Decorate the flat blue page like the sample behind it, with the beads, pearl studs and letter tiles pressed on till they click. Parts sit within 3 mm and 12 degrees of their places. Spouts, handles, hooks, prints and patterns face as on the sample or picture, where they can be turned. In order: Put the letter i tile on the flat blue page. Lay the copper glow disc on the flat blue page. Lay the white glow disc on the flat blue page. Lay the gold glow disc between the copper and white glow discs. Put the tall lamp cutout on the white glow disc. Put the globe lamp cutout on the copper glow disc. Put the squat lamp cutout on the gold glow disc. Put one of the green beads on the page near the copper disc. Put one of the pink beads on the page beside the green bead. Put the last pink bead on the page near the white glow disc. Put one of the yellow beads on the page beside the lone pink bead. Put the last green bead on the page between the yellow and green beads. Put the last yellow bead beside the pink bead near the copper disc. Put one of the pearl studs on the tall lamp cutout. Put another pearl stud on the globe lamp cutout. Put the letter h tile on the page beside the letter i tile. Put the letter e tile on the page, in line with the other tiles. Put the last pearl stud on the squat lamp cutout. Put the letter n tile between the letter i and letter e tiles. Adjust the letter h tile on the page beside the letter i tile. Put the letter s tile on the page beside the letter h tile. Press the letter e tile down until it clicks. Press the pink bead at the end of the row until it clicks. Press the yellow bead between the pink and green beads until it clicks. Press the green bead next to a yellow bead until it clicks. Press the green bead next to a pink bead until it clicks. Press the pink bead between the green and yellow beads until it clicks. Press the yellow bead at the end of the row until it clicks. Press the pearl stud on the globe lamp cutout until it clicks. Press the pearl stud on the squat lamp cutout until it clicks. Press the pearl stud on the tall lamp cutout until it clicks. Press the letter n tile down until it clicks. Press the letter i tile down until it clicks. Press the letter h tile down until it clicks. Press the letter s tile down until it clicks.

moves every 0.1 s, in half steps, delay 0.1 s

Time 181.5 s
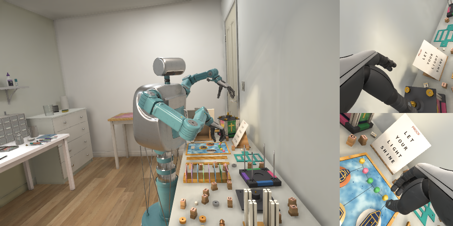C510 R574607570499600500600501510022t515528625i521565625m504565625e521566500 L610543643500600500422500563096t515512623i521394624m504394625e546508714

R459482394499524502500
R459482394499524502500
R459482394498524501500e428478434
R457482394498524501500e423470437
R459482394500526500500e418468442
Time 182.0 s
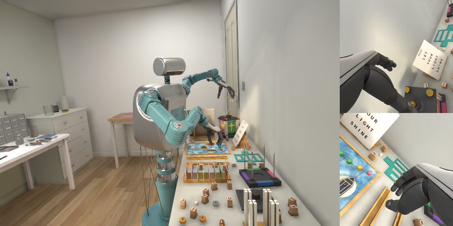C510 R562602542498600500599502488022t515528625i521565625m504565625e503563481 L610543643500600500422500563096t515512623i521394624m504394625e546508714

R459482396500526500500e412466448
R459484396500524500500e408462456
R459486394499524502500
R459490394499524502500
R457492394500524500500
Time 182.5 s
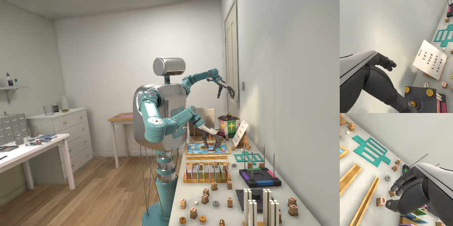C510 R551597514498600501594502465022t515528625i521565625m504565625e479553468 L610543643500600500422500563096t515512623i521394624m504394625e546508714

R457498394498524499500
R458502392498524499500
R459506394500524500500
R459510394500524500500
R459514394499524502500
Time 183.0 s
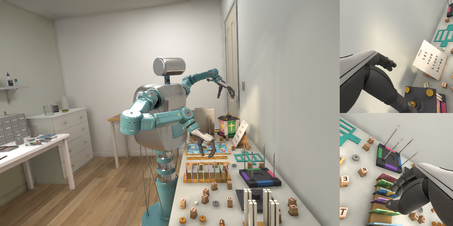C510 R540597486499600501584502446022t515528625i521565625m504565625e454542466 L610543643500600500422500563096t515512623i521394624m504394625e546508714

R457520394499524502500
R459524396500524500500
R459524396498526499500
R459526396498526499500
R460528399500524500500
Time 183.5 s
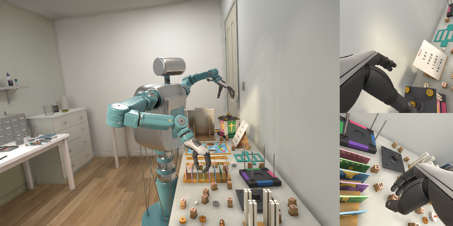C510 R528602459498600502570502428022t515528625i521565625m504565625e441534468 L610543643500600500422500563096t515512623i521394624m504394625e546508714

R462528406500522500500
R468528417498520499500
R476528440498514499500
R485524461
R492514482500502500500
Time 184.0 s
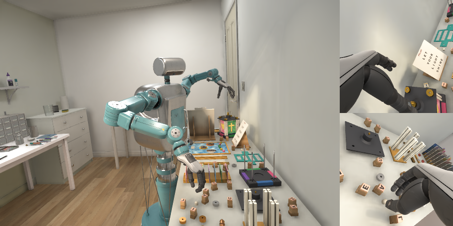C510 R519609436499600502555502417022t515528625i521565625m504565625e439533469 L610543643500600500422500563096t515512623i521394624m504394625e546508714

hold
hold
hold
hold
R501518502
R503536503
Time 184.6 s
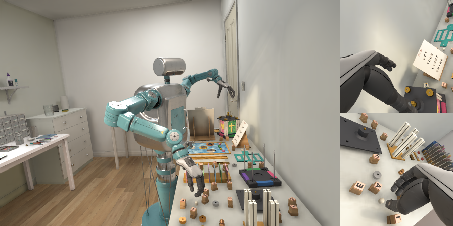C510 R518611434499600502554502416022t515528625i521565625m504565625e439533469 L610543643500600500422500563096t515512623i521394624m504394625e546508714

R503544503
R501542502
R499534502
R500524500
R500516500
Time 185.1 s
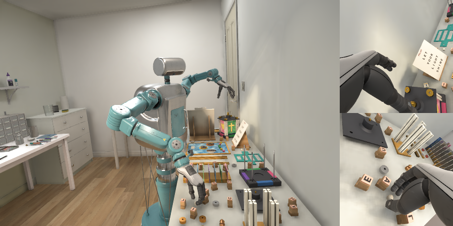C510 R519621434499600502554502416022t515528625i521565625m504565625e442538468 L610543643500600500422500563096t515512623i521394624m504394625e546508714

R500510500
hold
R500502500
hold
Ri500500501
Rt500504500i500499501m500497500
Rt500506500i500496500m500495500
R500502500i500494500m500495500
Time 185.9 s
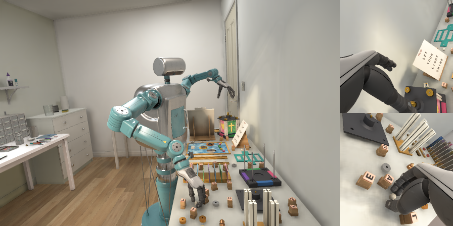C510 R519623434499600501554502416021t515529625i521564626m504565625e443539468 L610543643500600500422500563096t515512623i521394624m504394625e546508714

Rt500505500i500494500m500495500
Rt500505500i500494500m500495500
Rt500505500i500494500m500495500
Rt500500499i500493500m500499500
Rt500504498i500496498m500499499
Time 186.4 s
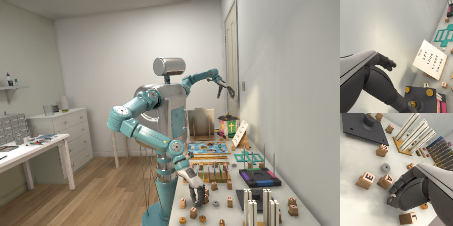C510 R519623434499600501554502416008t515535625i521558626m504558626e443539468 L610543643500600500422500563096t515512623i521394624m504394625e546508714

Ri500498498
hold
R500500500
R500496500
R500492500
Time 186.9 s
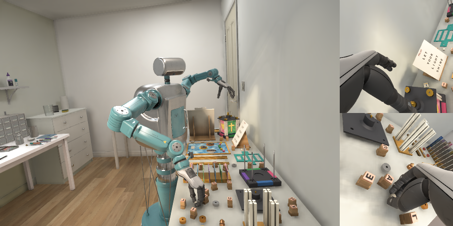C510 R519623434499600502554502416007t515535624i522558625m504558625e443539468 L610543643500600500422500563096t515512623i521394624m504394625e546508714

R500484500
R500478500
R500470500
R500468500
R500478500
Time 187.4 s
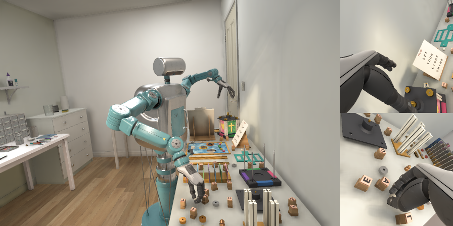C510 R519618434499600502554502416007t515535624i522558625m504558625e442537468 L610543643500600500422500563096t515512623i521394624m504394625e546508714

hold
hold
hold
R504478516500496500500
R512458534500488500500
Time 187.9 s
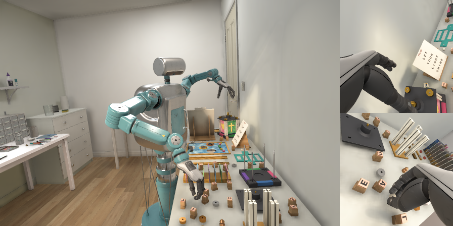C510 R519615434499600502555502416007t515535624i522558625m504558625e441536468 L610543643500600500422500563096t515512623i521394624m504394625e546508714

R520452559500476500500
R523458578500466500500
R526464589500462500500
R528468592500462500500
R530472592500462500500
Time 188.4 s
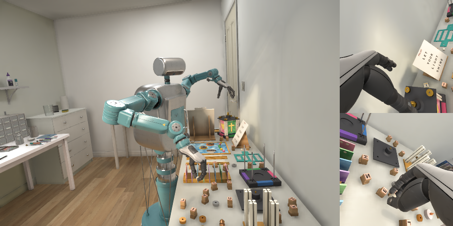C510 R524604453499600501574501433007t515535624i522558625m504558625e438531470 L610543643500600500422500563096t515512623i521394624m504394625e546508714

R530476592500462500500
R529482594502462501500
R529486594502462501500t502504499m500498499
R529490594502462501500e530516489
R529496596500462500500e538522489
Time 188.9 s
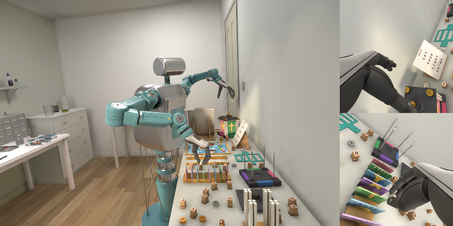C510 R532599478498600500593502463007t515535624i522558625m504558625e440533468 L610543643500600500422500563096t515512623i521394624m504394625e546508714

R531500597500462500500
R529506596502462501500
R531508595502462501500
R529514594500462500500
R529518594501462498500t499504499
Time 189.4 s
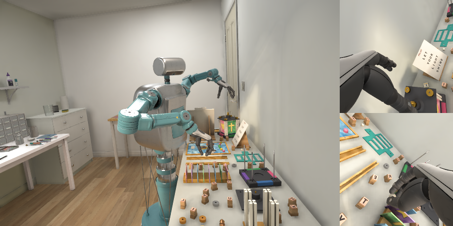C510 R541600503498600500600502497007t516535624i522558625m504557625e453542466 L610543643500600500422500563096t515512623i521394624m504394625e546508714

R529518594502462501500
R529518594502462501500e579540508
R529520594500462500500e581538515
R529520594500462500500e581538521
R529520594500462500500e582536525
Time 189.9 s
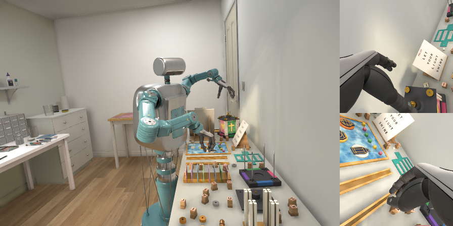C510 R549605528498600499595502532007t515536624i522558625m504557625e473554468 L610543643500600500422500563096t515512623i521394624m504394625e546508714

R530520592500462500500
R529520594500462500500
R527520594502462499500
R528520592502464499500
R528522590500464500500
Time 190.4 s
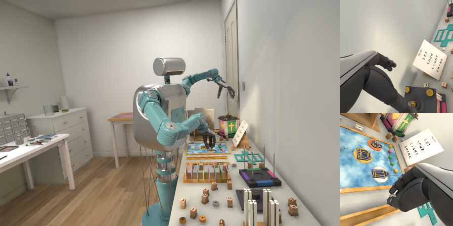C510 R557610553499600499578502562007t515536624i522558625m504557625e495562477 L610543643500600500422500563096t515512623i521394624m504394625e546508714

R526522583500466500500
R520522567500476500500
R513520545502486499500e531506531
R507518522
R502512507
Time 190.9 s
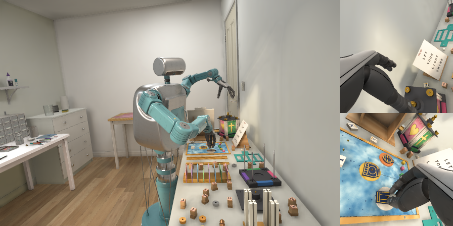C510 R562616570499600499562502578007t515536624i522558625m504557625e511566489 L610543643500600500422500563096t515512623i521394624m504394625e546508714

R500508500500500500500
hold
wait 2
R500502500
R500506500
R500508500
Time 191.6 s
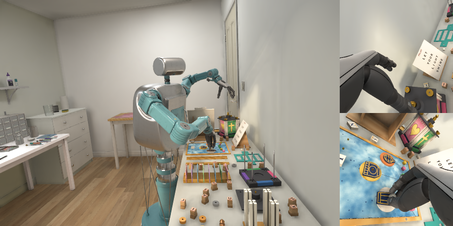C510 R562617570499600499562501578007t515536624i522558625m504557625e511567490 L610543643500600500422500563096t515512623i521394624m504394625e546508714

R500506500
R500504500
R500504500
R500504500
R500502500
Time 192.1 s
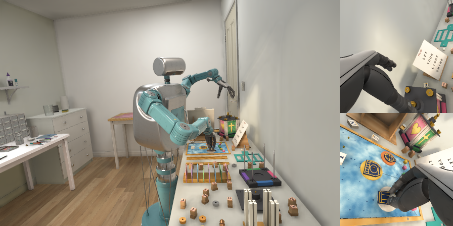C510 R562619570499600499562501578007t515536624i522558625m504557625e511568490 L610543643500600500422500563096t515512623i521394624m504394625e546508714

hold
hold
R500500500t500502500i500499500m500499500 L507514522500494500500t500495501i500505501m500506500
R500502500t501500500i500499500m500499500 L513530547500486500500t500489501i500511501m500511500
R500500500t500499500i500501500m500501500 L517538560500476500500t500489501i500512501m500512500
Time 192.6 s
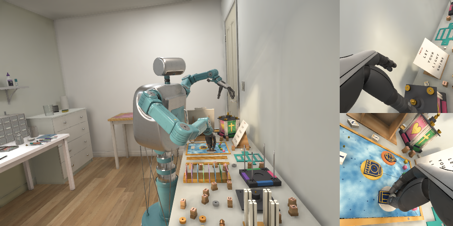C510 R562619570499600499562501578007t515536624i522558626m504557625e511568490 L611545646500600500420500560096t515510624i521397625m504397625e545507714

R500498500t500498500i500502500m500502500 L518542565500468500500t500487500i500512500m500512500
R500492500t500498500i500503500m500503500 L520542565500462500500t500488500i500511500m500512500
R501482498t500497500i500503500m500504500 L520542567500462500500t500488500i500511500m500512500
R499462487500504500500t500496500i500505500m500505500 L520544567502462501500t500487500i500511500m500512500
R499442471500510500500 L520544567502462501500t500488500i500512500m500512500
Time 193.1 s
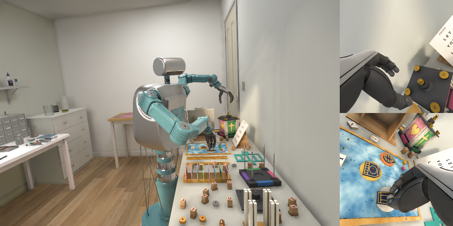C510 R562616570499600499562501578013t515532624i522561626m504561625e511567490 L616557663499600499406500534060t515491624i521416626m504416625e536503715

R499428446500520500500 L521544563500462500500t500490500i500512500m500512500
R498424427500526500500 L523544564500462500500t500491500i500512500m500512500
R497426415500530500500 L525546562502462501500t500491500i500506500m500510500
R496428412500530500500 L528548559502464499500t500492500i500506500m500505500
R494430410500530500500 L531550556502464499500t500497500m500503500
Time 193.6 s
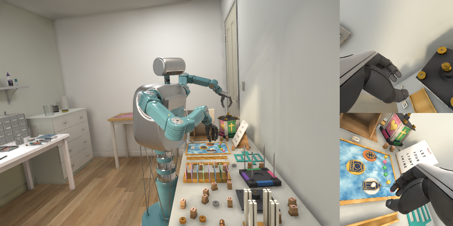C510 R562598553500600500577501563019t515530624i522565626m504564625e504558479 L623569680499600499400499499028t515476625i521432626m504433625e536501714

R491430409499530502500 L533552554500462500500i500501500
R484432409499530502500 L537554549500462500500t501491498i500507498m500505499
R476434409500530500500e431446462 L540554544500462500500t500498500i500501500m500501500
R468438409500530500500 L544556538502462501500t500492498i500506499m500502499
R461442409500530500500 L547556533502462501500t499502501i500498501m500498501
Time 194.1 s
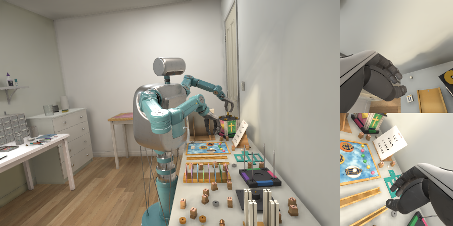C510 R557579529499600500592501540019t515530624i522565626m504564625e488545468 L632583693499600499406498466017t516469624i521437625m504437625e546507714

R455444412500530500500 L551556528500462500500m500499500
R448446414499530502500 L552558524500462500500
R443448415499530502500 L552558522502462499500
R439452416498530499500 L553558518502464499500t500501500i500499500
R435454417498530499500 L551558517500464500500
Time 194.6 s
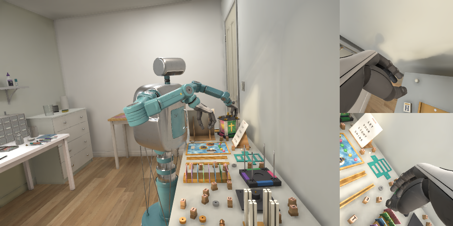C510 R543565506500600500599500513019t515530624i522565626m504564625e463534463 L646598700499600499424498435020t515471625i521436626m504436625e562522711

R434454419500530500500 L545556516500466500500
R436454419500530500500 L534548511500476500500
R435454417499530502500 L521536506501488498500
R433452416499530502500 L510520503
R434454419500530500500 L504508501502498501500
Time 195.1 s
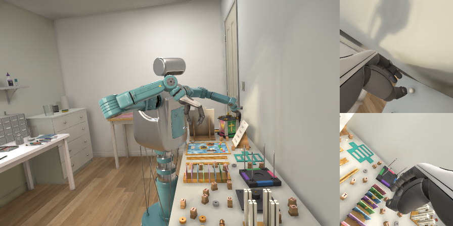C510 R526553484500600500599500485019t515530624i522565626m504564625e436525470 L655611703499600498439498421021t515471625i521435626m504436625e573536703

R440456422500526500500
R446462430500522500500e460498527 L500498500500500500500
R465476458
hold
R501500498
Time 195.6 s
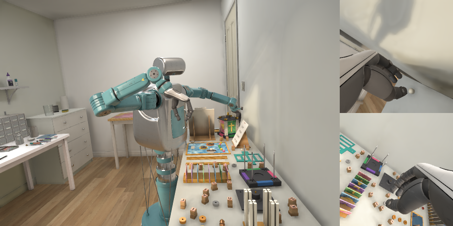C510 R512543469501600500595499468019t515530624i522565626m504564625e422522479 L655611703499600499440498420021t515471625i521435626m504436625e574537703

hold
L500504500
L497518497
L495536495
L495546495
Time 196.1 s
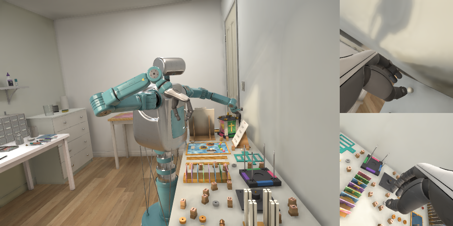C510 R513543468500600500595500468019t515530624i522565626m504564625e423522479 L655613703499600499440498420021t515471625i521435626m504436625e574537702

L495546495
R500500500500502500500 L497536497
L499524498
L498514499
L500510500
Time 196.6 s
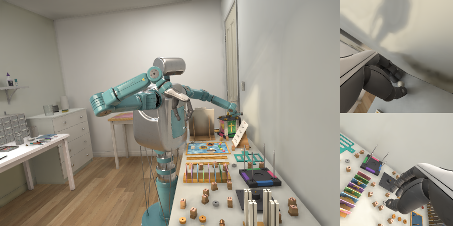C510 R513543468500600500594500467019t515530624i522565626m504564625e423522479 L654623702499600499440498420021t515471625i521435626m504436625e575542700

hold
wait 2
Lt500494500i500504500m500505500
L501500498
Li500505500
Lt500495500i500505500m500505500
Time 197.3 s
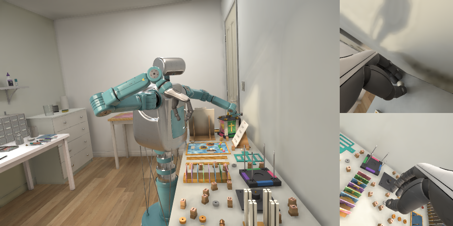C510 R513543468500600500594500467019t515530624i522565626m504564625e423522479 L654623702499600499440499420014t515468625i521438625m504439625e575542700

Lt500495500i500505500m500505500
Lt500495500i500505500m500505500
Lt500497499i500502499m500500499
Lt500496498i500502499m500500499
hold
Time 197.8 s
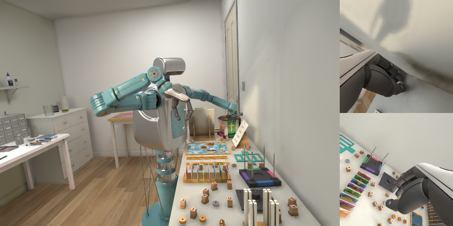C510 R513543468500600500594500467019t515530624i522565626m504564625e423522479 L654623702499600499440498420007t515465625i521443626m504443626e576542700

hold
L500496500
L500492500
L499484502
L499478502
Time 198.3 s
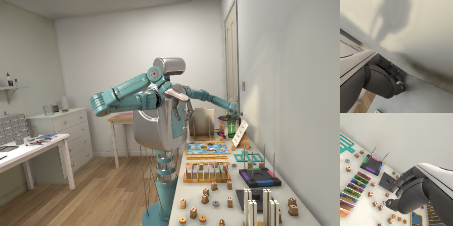C510 R513543468500600500594500467019t515530624i522565626m504564625e423522479 L654622702499600499440498420008t515464624i521442626m504442625e575542700

L500470500
L500468500
L500478500
hold
hold
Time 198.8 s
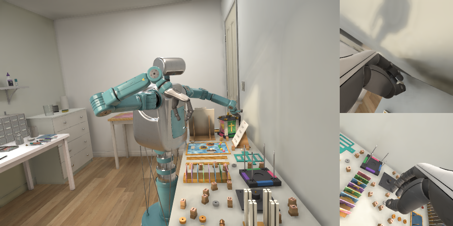C510 R513543468500600500594500467019t515530624i522565626m504564625e423522479 L654616702499600499440498420008t515464624i521442626m504442625e574538702

hold
L497470497
L494436492
L484410481
L475402471
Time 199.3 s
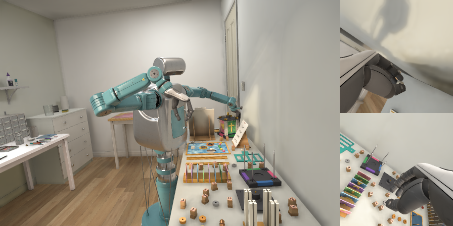C510 R513543468500600500594500467019t515530624i522565626m504564625e423522479 L653607701499600499440498420008t515464624i521442626m504442625e573535704

L467400460
L462402455
L459404450
L459410450499502502500
L465428460499514502500e478486513
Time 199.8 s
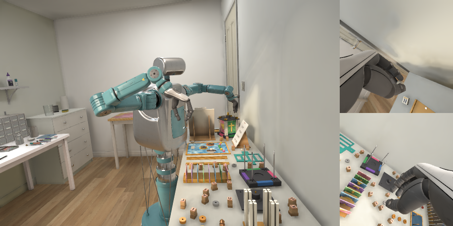C510 R513543468500600500594500467019t515530624i522565626m504564625e423522479 L643581690499600499439499420007t515464624i521442626m504442625e566525708

L475450471499526502500
L484466481500534500500
L488476484500538500500
L489478487498538499500
L491478487498540501500
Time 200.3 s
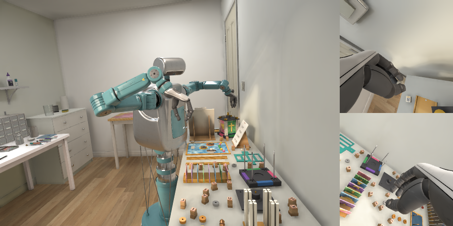C510 R513543468500600500594500467019t515530624i522565626m504564625e423522479 L638570684499600500421499439007t515464624i521442626m504442625e559520712

L491478487499540502500
L489478487500538500500
L489480487500538500500
L489480487500540500500
L489478487500540500500
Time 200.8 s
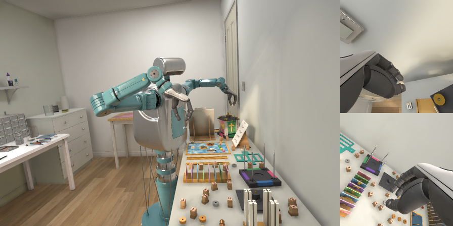C510 R513543468500600500594500467019t515530624i522565626m504564625e423522479 L635564680498600500404498471007t515464624i521442626m504442625e552516714

L489478487500540500500
L489480487498538499500
L489482487498538499500
L487482486499540502500
L487482486499540502500
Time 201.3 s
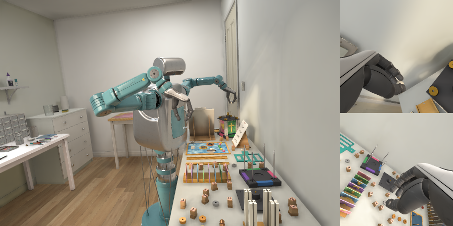C510 R513543468500600500594500467019t515530624i522565626m504564625e423522479 L632559677499600500400499507007t515464624i521442626m504442625e546513716

L488480484500540500500
L488482484500540500500
L486484484500538500500
L486484484500538500500
L486484484500540500500
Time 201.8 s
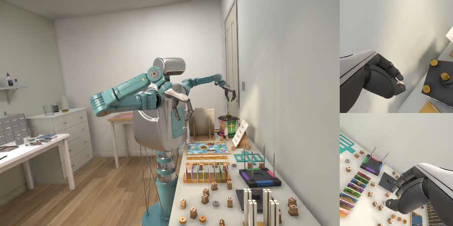C510 R513543468500600500594500467019t515530624i522565626m504564625e423522479 L628554672499600501409498542007t515464624i521442626m504442625e544514716

L486484482500540500500
L486488482500540500500
L486488482500540500500
L484488481500540500500
L484488481500538500500
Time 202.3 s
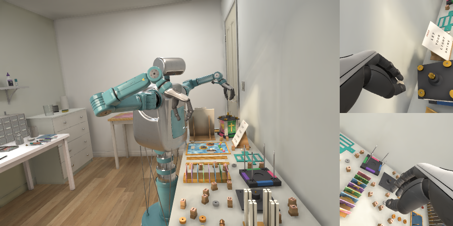C510 R513543468500600500594500467019t515530624i522565626m504564625e423522479 L624550668499600501431499572007t515464624i521442626m504442625e546517716

L484490481499538502500
L484492481501536502500
L490494489500524500500
hold
hold
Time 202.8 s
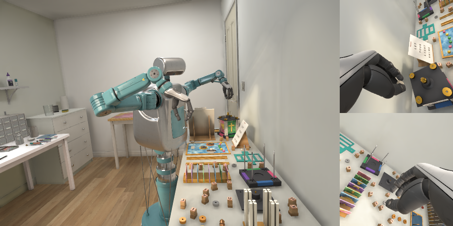C510 R513543468500600500594500467019t515530624i522565626m504564625e423522479 L621548664500600501453499588007t515464624i521442626m504442625e551519715

hold
L494498492500516500500
L486494482502532501500
L483492479500538500500
L483494479500540500500
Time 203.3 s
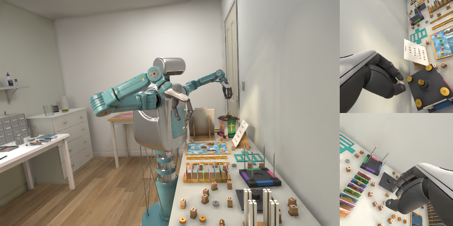C510 R513543468500600500594500467019t515530624i522565626m504564625e423522479 L619547662500600502467498594007t515464624i521442626m504442625e553520714

L482494481500540500500
L485496479500540500500
L483496479499538502500
L483496479501538502500
L483498479500540500500
